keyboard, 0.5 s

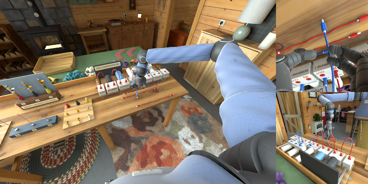R 6 665 714, -8 95 31, -99 -10 6, 24, tips 0 -24 158, 15 23 160, -15 22 160. Base. Head -16 46. Camera 761, 0 71 70, 100 0 0

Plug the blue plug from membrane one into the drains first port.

> a5 f13 s7 k6 e5 l3
